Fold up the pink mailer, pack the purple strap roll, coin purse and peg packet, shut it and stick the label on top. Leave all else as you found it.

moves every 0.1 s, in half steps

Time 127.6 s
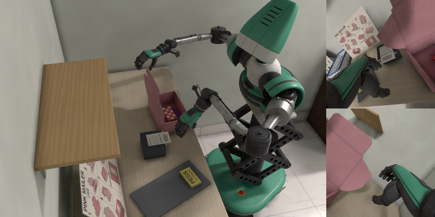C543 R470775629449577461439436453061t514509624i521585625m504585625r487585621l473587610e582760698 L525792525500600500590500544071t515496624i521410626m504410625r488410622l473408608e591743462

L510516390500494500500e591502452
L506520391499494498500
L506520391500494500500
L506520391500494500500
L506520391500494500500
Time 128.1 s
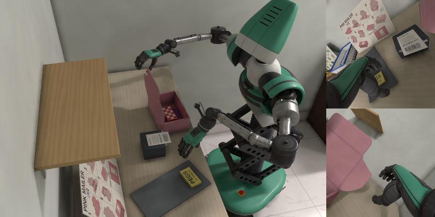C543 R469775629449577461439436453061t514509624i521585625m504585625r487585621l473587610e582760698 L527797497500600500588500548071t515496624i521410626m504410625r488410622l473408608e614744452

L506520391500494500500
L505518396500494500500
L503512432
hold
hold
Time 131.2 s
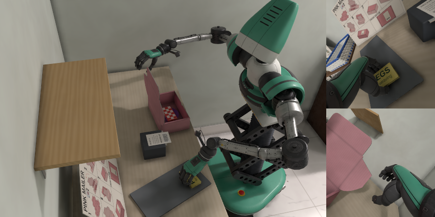C543 R470775629449577461439436453061t514509624i521585625m504585625r487585621l473587610e582760698 L527818476499600500588500548054t516489625i521420626m504420625r488421622l473427609e623747451

Lt500494500i500502500m500501500r500501500l500496500
Lt500487499i499505499m500503500
Lt501481498i499508499m500505500r500502500
Li499510498m500505499r500503500
Lt501482497i500512499m501507499l500501500
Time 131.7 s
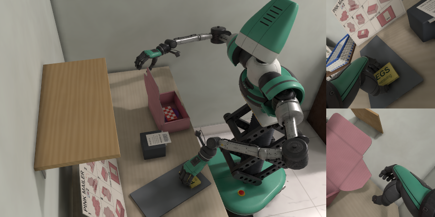C543 R470775629449577461439436453061t514509624i521585625m504585625r487585621l473587610e582760698 L527818477500600500588500548050t516485625i521420625m504421625r487422622l473424609e623747451

hold
Lr500503499
Lm500506499
hold
hold
L500458503499502498500
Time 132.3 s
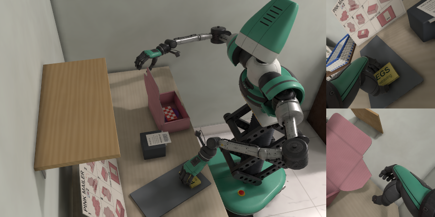C543 R470775629449577461439436453061t514509624i521585625m504585625r487585621l473587610e582760698 L527818476499600500588500548049t516486624i521421626m504422625r487423621l473425609e623747451

L500416510499504498500
L497398534500504500500
L499416564500504500500
L497442593500506500500
L498462607500506500500e436490511
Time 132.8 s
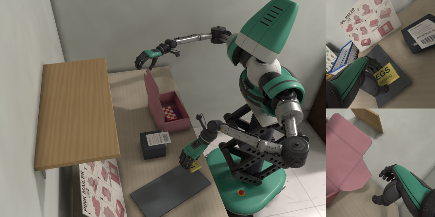C543 R470775629449577461439436453061t514509624i521585625m504585625r487585621l473587610e582760698 L527799488500600500589500545049t516486624i521421626m504422625r487423621l473425609e620744451

L497476613500506500500e426494516
L497478613500504500500e419496521
L498478614502504499500e413500530
L497478613502504499500e409496538
L491480612500506500500e408496546
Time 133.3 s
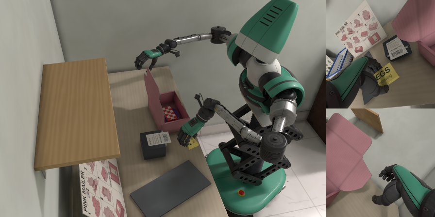C543 R469775629449577461439436453061t514509624i521585625m504585625r487585621l473587610e582760698 L526793516500600500591500541049t516486624i521421626m504422625r487423621l473425609e600743457

L484486612500506500500e404498558
L475490611500506500500e405498570
L470496610e410500576
L464498609500504500500e415500585
L463498610500506500500e425502588
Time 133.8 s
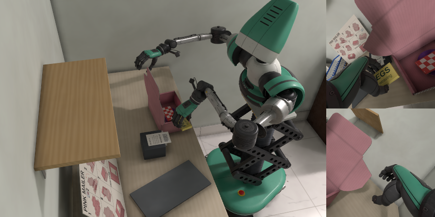C543 R469775629449577461439436453061t514509624i521585625m504585625r487585621l473587610e582760698 L519792544500600500593500537049t516486624i521421626m504422625r487423621l473425609e576743475

L463498607500506500500e434502591
L463500607501506502500t499482497e442502595
L463500607e451500596
L462504605501504502500e459502598
L465522599501504502500e468510596
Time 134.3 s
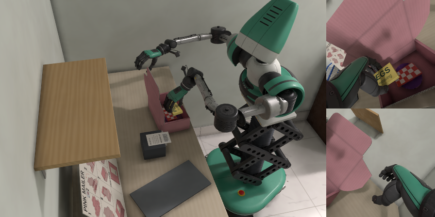C543 R469775629449577461439436453061t514509624i521585625m504585625r487585621l473587610e582760698 L509792571501600500594500533049t515486624i521422626m504422625r487423621l473425609e562743499

L470548585501504502500
L481578553
L491594521
L498582501
L500552497e502520503
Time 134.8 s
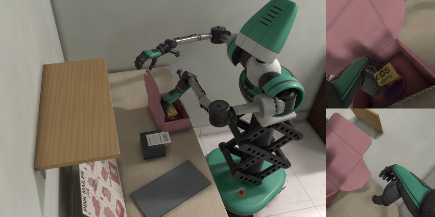C543 R469775629449577461439436453061t514509624i521585625m504585625r487585621l473587610e582760698 L505809584500600500595500532049t515486624i521422626m504422625r487423621l473425609e559752512

L500522497
L502508499
hold
hold
hold
Lt500491499i500505499m500503499r500501500
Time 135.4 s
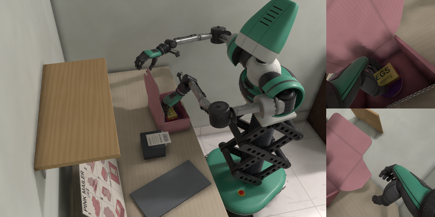C543 R469775629449577461439436453061t514509624i521585625m504585625r487585621l473587610e582760698 L505813583500600500595500532049t515486624i521422626m504422625r487423621l473425609e559753512

Lt501500500i500501500m500501500r500501500
Lt500501500i500499500m500499500r500499500l500499500
Lt500501500i500498500m500498500r500498500l500498500
Lt499501500i500497500m500497500r500497500l500497500
Lt500502500i500497500m500497500r500496500l500496500
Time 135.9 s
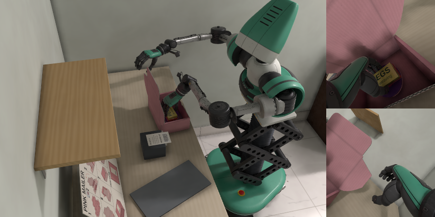C543 R469775629449577461439436453061t514509624i521585625m504585625r487585621l473587610e582760698 L505812583500600500595500532055t515489624i521419626m504419625r487420621l473423609e559753512

Lt500506500i500494500m500494500r500492500l500490500
Lt500504500l500489500
hold
Li500499500
hold
L500498500
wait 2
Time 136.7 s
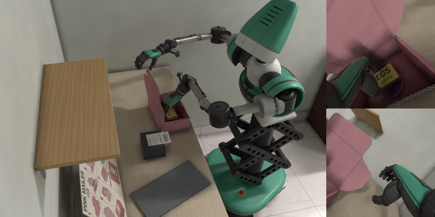C543 R469775629449577461439436453061t514509624i521585625m504585625r487585621l473587610e582760698 L505812583500600500595500532065t515493624i521413626m504414625r487413621l473411609e559753512

L500488500
L500468500
L500438500t500498500m500501500r500501500l500501500
L500408497t500492500i500503500m500502500e495456493
L504396482500502503500t500498500i500500499m500501500l500501500e499448478
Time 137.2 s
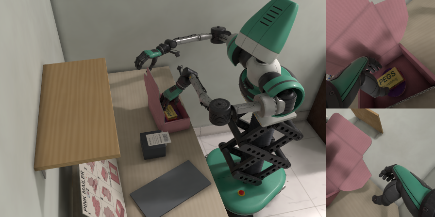C543 R469775629449577461439436453061t514509624i521585625m504585625r487585621l473587610e582760698 L505798583500600500595500532060t515489624i521415626m504415625r487414621l473412609e559748511

L510404456499504508500t500492500i500504500m500503500r500501500
L520426427498506514500t500503500i500501500m501500500
L526450405497510520500i500501500
L528464394496512522500i500499500m500499500e550482384
L528470392496512525500e563484382
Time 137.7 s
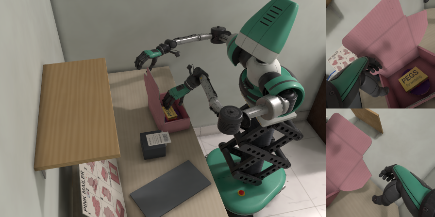C543 R469775629449577461439436453061t514509624i521585625m504585625r487585621l473587610e582760698 L510783562484599499596516524060t515491624i521416625m504416625r487414621l473412609e565740490

L530472393496512525500e575488385
L530472393496512525500e587494391
L524472392497512524500e602498395
L518474391497512524500e615502406
L493478400496512525500
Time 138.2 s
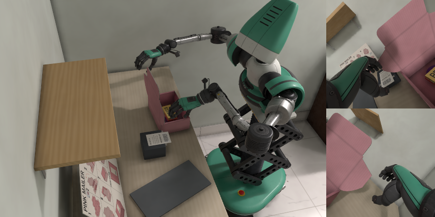C543 R469775629449577461439436453061t514509624i521585625m504585625r487585621l473587610e582760698 L515777538464593498592536514061t515491624i521415625m504416625r487415621l473412609e589739463

L457484415496510525500
R487500495 L424496438496510522500
R457502481499502498500e460552467 L409502462496510522500
R435502463 L403504481497510524500e481514508
R429502445 L396506498497512524500e462516519
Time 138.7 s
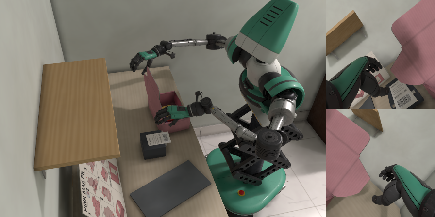C543 R461776624450577461438436454061t514509624i521585625m504585625r487585621l473587610e575768692 L495775524444583499583556503061t515491624i521415625m504416625r487415621l473412609e598742458

R441498444502500499500 L403502508497510524500e454518528
R466498463 L441502510499506516500
hold
L500498503
hold
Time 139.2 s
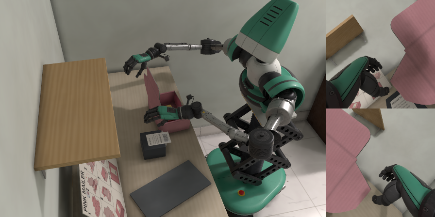C543 R455775617450578461438437453061t514509624i521585625m504585625r487585621l473587610e566772684 L484775525437578501578563499061t515491624i521415625m504416625r487415621l473412609e592745461

hold
hold
hold
L498500501
hold
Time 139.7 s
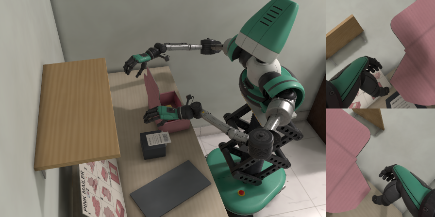C543 R455776617450578461438437453061t514509624i521585625m504585625r487585621l473587610e566773684 L484775525437578501578563500061t515491624i521415625m504416625r487415621l473412609e592745461

hold
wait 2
L501498502e504528499
Le509554499
Le510568503
Le509568509
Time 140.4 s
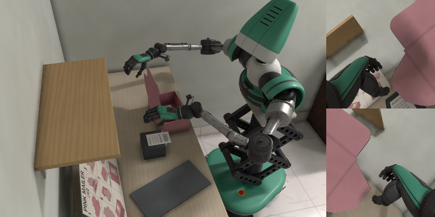C543 R455776617450578461438437453061t514509624i521585625m504585625r487585621l473587610e566773684 L484775525437578501578563500061t515491624i521415625m504416625r487415621l473412609e593753462

Le509568513
Le510570517
Le509572523
Le510572527
L500500500e509572533
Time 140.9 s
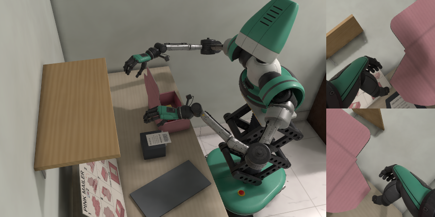C543 R455776617450578461438437453061t514509624i521585625m504585625r487585621l473587610e566773684 L484775525437578501578563500061t515491624i521415625m504416625r487415621l473412609e595771467

L501498502e509574540
Le508574549
Le508574556
L498498501e508572563
Le507562561
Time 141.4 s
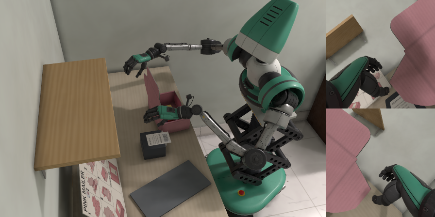C543 R455776617450578461438437453061t514509624i521585625m504585625r487585621l473587610e566773684 L484775525437578501578563500061t515491624i521415625m504416625r487415621l473412609e597789479

L500500500
L502500499500500500500
Le501504504
hold
hold
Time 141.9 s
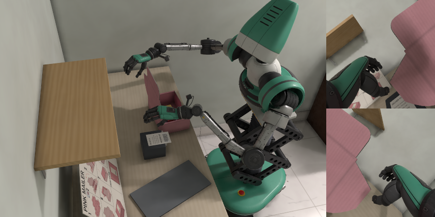C543 R455776617450578461438437453061t514509624i521585625m504585625r487585621l473587610e566773684 L484775524437578501578563500061t515491624i521415625m504416625r487415621l473412609e597794484

R510500486500502500500 L502500513500498500500
R521500475500504497500 L508500529502494499500
R541500478499510498500 L527498538502488499500
R557498494496516498500 L544496538503482500500
R567498501495522496500 L555496537506476501500
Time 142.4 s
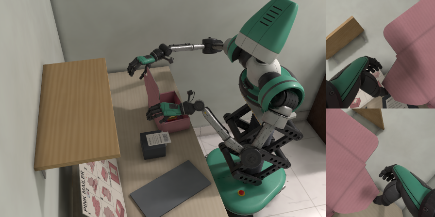C543 R462776614449578464434437458061t514509624i521585625m504585625r487585621l473587610e571772688 L488775531438578497578563506061t515491624i521415625m504416625r487415621l473412609e597797490

R567496501492526496500t501500500 L557498538508472501500
R563498492488530494500 L549498541514470502500
R556498485483532493500t509501501 L538498547517468503500t508499501e491522563
R545500480480534489500t511502501 L524500544521466502500t510498501e478508555
R533502481479532488500t510501501 L513502540521470502500t509499501e471498542
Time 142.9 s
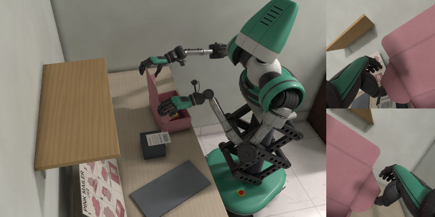C543 R476775613445577469424438482061t513509624i521585625m504585625r487585621l473587610e581784686 L500774540438578491571562533061t512491624i521415625m504416625r487415621l473412609e596803503

R518504484486522490500 L506502525516480501500t507499500e479496525
R507502493t505501500 Lt505500500
hold
hold
Rt502500500 Lt501500500
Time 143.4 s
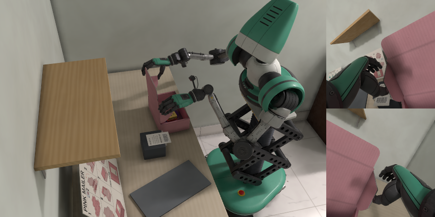C543 R479775612445578470420441493060t518510624i521585625m504585625r487585621l473587610e581789681 L500775543438578491568559543060t518491625i521415625m504416625r487415621l473412609e594802506

R500500497498500497500t501500500 L498500501504500499500e496496498
R500502493493502490500t500499500 L498500504512500496500e489490491
R502502489488502484500 L496502505517500493500t500501500e482484486
R501502487486502480500t500499500 L495502506520500491500e481486491
R500504490485498479500 L493504505523504491500t500501500e496496498
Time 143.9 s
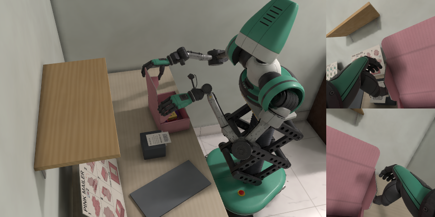C543 R479776609453581464414449498061t516509624i521585625m504585625r487585621l473587610e578789680 L500775544442581500571551550061t516491624i521415625m504416625r487415621l473412609e591800504

R499506491482488478500 L493506505530512494500e512506499
R497508492479480478500t501500500e493490505 L495506503531520495500
R495510493477474477500e492490506 L495508503531526495500
R495510493475472479500 L493508505532528497500
R497508492476472480500t501499500 L492510506532528497500
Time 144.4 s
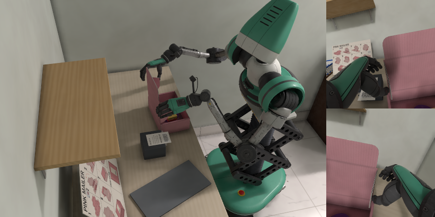C543 R479778607476580445407465489061t515509624i521585625m504585625r487585621l473587610e576787680 L498777546448580530581536547061t514491624i521415625m504416625r487415621l473412609e596802502

R499506488476472483500t501503500i500498500m500499500r500499500l500499500 L491508509532528500500t501497500i500501500m500501500r500502500l500502500
R501508484476472483500t501501500i500499500l500501499 L493508510530528501500t501492500i500504500m500502500
R503510483476474483500r500496500l500496500 L493510515530526501500t502483499i500509500m500505500r500504500l500504500
R504510482476476483500t502510500i499495500m500497500 L493510517529524499500t503471495i499516499m500509499
R505510479479478481500t502519498i499489500m500495500r500494500l500493500 L492510520528522498500t504472494i499516498m500510499r500506500l500505500
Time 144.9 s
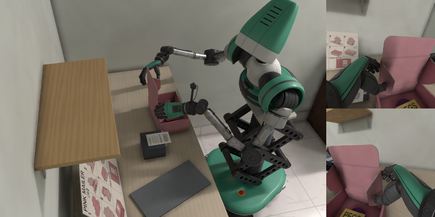C543 R481780602505567426407476472054t513513624i521581625m504583625r487582621l473584610e572788677 L496779551460567563591524533034t514472623i521424625m504422625r487418621l473417609e601804499

R505510477482478478500t504531494i499483498m500491499 L489510523527520493500t501507501i500501500m500502500r500504500
R503508476485480476500t504528493i500484497m500490498r500494500l500494500 L487510524526520489500t500513503m500501501r500504500l500504500
R500510476487480475500t503522493i500485497m500491498r500494500l500495500 L485510520527520486500t500507502i501501500m500499500r500508500l500508500
R501510477487486478500t501513496i500486497m500494499 L486508518525514490500t502495500m500501500r500508500l500508500
R501506480483494483500t500508498i500486497m500492499r500496500l500497500 L488506514522506497500t502492499i500505499
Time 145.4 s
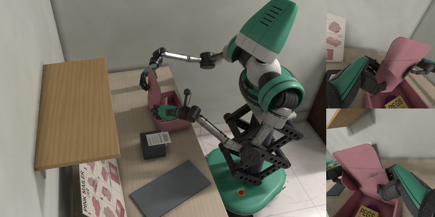C543 R482782596529553420409490460009t516543618i520564623m504570623r487574621l473575609e565788670 L494781557476553581597510522033t514475624i521429625m504425625r487429621l473427609e599803499

R503506483484500487500t500506499i500487497r500493500l500494500 L491504511520498501500
R501506484483504490500t500504500i500491498 L490504510521496502500t501495499i500502500m500501500r500502500l500502500
R498506484483504490500t501509497i500490497m500497500 L489506508521496502500
R497508485483504490500t500508497i500491497m500499500 L487506506520496501500m500502500
R496508483485504489500t500510496i500490497m500499500 L487506506519496499500t501496500i500502500r500501500e506506513
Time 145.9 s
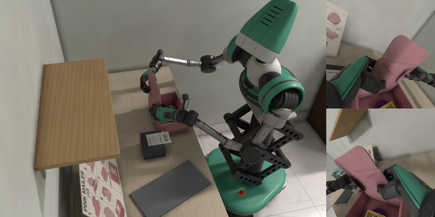C543 R482782593531539413407492463005t516543619i521562623m504564623r487567621l473570609e566792666 L491782559474539588596507525028t515471623i521431625m504426625r487431621l473429609e601806504

R495510486486504488500t500515494i499484495m500494499r500498500l500498500 L486506505519496499500t501495500i500503500m500502500r500501500l500501500e502502503
R495510489492504489500r500494500l500493500 L490504503513496498500t501493499i500504500m500502500r500502500l500502500e502500499
R497508492497502492500i499482494m500494499 L494504502508496497500t501492498i500504499m500503499r500502500l500503500
R501508494499502496500t500516493i500481493m500494499r500494500l500494500 L498502501505498497500t501492498i500505499m500504499r500503500l500503500
R502510496499502496500i500480493m500494499l500496500 Lt501492498m500504499e500498493
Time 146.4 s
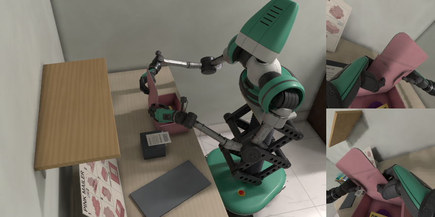C543 R480782591531530410406497466002t516543620i520561624m504561623r487561622l473563609e566793664 L489783560472530591596502529015t516463622i521436624m504431624r487434621l473432609e601806505

R504510495m500494498r500497500 L498500501502498496500t501493498i500504499
R503510493501500494500t499518492m501493498l500498500 Lt501493498i499505499m500503500r500502500l500502500
Rt499519491i500480492m501493497r501495498l500498500 Lt501493498m500503500r500502500
Lt501491497i499505499m500503500l500502500
Lt501490497i500506499m500503500r500502500l500502500
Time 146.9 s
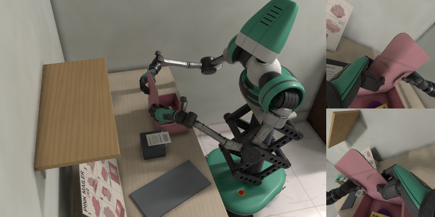C543 R480782591532529409406499467002t516543621i523560625m505560623r488559621l473559609e566794664 L489783560471530591596501530010t515461622i520438624m504435624r487437621l473434609e601806504

Lt502488496i500507498
Rt498520491m500492497 Lt502487495i500509497m500503499r500502500l500502500
R507508495501500502500 L501502502501500502500t502485494i500510497m500503499r500502500l500502500
R520508503499502513500 L513504505498502514500r500503499
R537510511496502525500 L529508509494504526500t502483494i500511497
R546514514492502533500 L536512513490504534500t503482492i499511496m500503499r500503499
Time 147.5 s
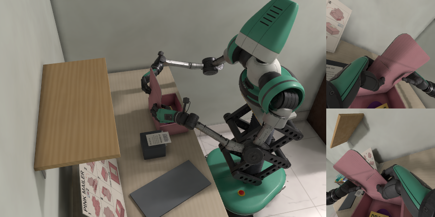C543 R482782592529529409406493468002t516542621i523559625m505560624r488559621l473559609e571796665 L491783560470529591595507529007t515460622i521439624m504438624r487438621l473437609e605807503

R548518512491504536500 L536514513491504536500t503480491i499512496l500501500
R545522512491504536500t497520491m500491496l500497499 L534518513491504536500t503479491i499513496m500504499l500502499e538500463
R544526510493504535500 L534522513491504536500t503478490i499514495r501504499
R541530510494502533500 L535524515491506536500t504477489m500505499
R540534511494504533500 L533524518493506535500t504475488r501505498l500502500e492446403
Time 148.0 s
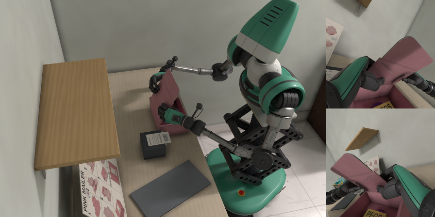C543 R493786595516529405413459473003t515541622i523558624m504560624r488561622l472560610e586805662 L501786563464526590588542523007t514461622i520440624m504438624r488437622l473436609e613806493

R533532508495504528500t499522490m500490496l502496499 L524524520492504527500t505474488i500514495e456408382
R527532503496502522500 L515528504495500521500t506473487e444394393
R522532499496502518500t499522490i497484493l502496499 L512530496496502518500e457422435
R523536498495502521500t500511496i498493497m500495498r500497499l501498499 L513532498495502521500t506471485i499514494m501505498l499504499e476458473
R526542501497504527500t501500500i500501500m501500500r500499500l500499500 L516536501494504526500e483480493
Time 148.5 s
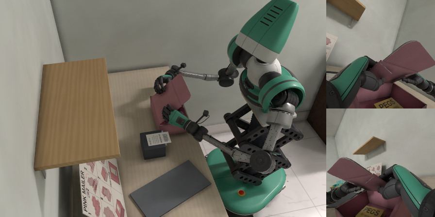C543 R500790597506525403425438479003t513540622i522557624m504560624r488562622l473562610e595810655 L506791565461522589576562518007t514461623i522442624m504438624r488436622l474434610e605787472

R520538501498502521500t501500500i501502500m500501500r500500499l500499500 L513532501496504522500e487490499
R510526500t501499499i501502500m500501499r500500499l500499500 Lt508470484i499512495r500506498
R503514500500500500500t501499499i501503500m500502499r500500499l499500500
Rt501498499i501504500m500503499r500501500l499501500
R499510508502508496500t501487502i500510501m500509501r500506499l499505499
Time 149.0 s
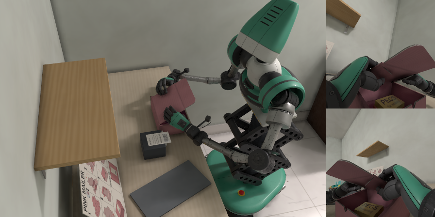C543 R502794598502524403432429481011t513536622i523561624m504564624r488566622l473567610e598812651 L508794566460520589568571515007t513462623i521442624m505438624r488435622l474433609e603786472

R497508524505518494500t502480502i499513501m500514501r501507499l497512499
R495508535508528494500t502478502i498511501m500515501r500508499l498511498
R496504540508532497500t502483500m500506500r500508499l499509499 Lt508472486r500506498l498505499
R498502538508532497500t501494500m500499500l501502500 Lt504486495i499506498m500503499r500503499l499502500
R498500536507532495500t500503500i499501500m500496500r500502500l501498500 L500512497t500501500i500501500m500501500r500500501l500499500
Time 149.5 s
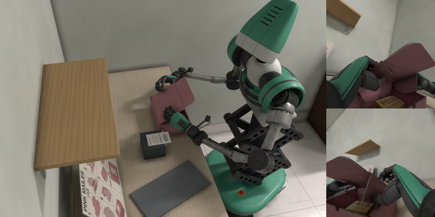C543 R501796605485528405428432491049t515513624i522574625m504579625r488578621l472581609e607812652 L507794566460519589568571515007t514461623i522441624m505437624r488435622l474433609e603786472

R499508526505524497500t499506500r500498501 Lt500501500i500499500m500499500r500499500l500499500
R500522510502512499500t499506500r500496501l500498500 L499510496t500502500i500499500m500498500r500499500l499499500
R498524501 Lt500501500i500498500m500498500r500498499l499498500
R499516498 Lt500502500i500497500m500497500r500497499l499497500
L502504479t501511500i500491500m500492500r500494499l498496500
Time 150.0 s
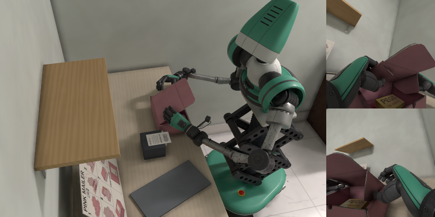C543 R501798609473531409426433499038t518522624i521574625m504575625r488575622l473578609e612812650 L508794565460519590569570516015t514465623i522437625m505433625r488430622l475429609e603785472

Rt496496501 L509502450t501513501i499490500m499491500r500494499l497496500
Rt495495501 L512498428t501513501i499491500m499493500r499496500
Rt494495501 L515496421t501508501i499495500m499496500r499498500l498500500
Rt493494500 L514494424t501502500i499497500m500502500r499498500l499499500
Rt493494500 L514494424t500498500i500499500m500504500r500500499l500499500
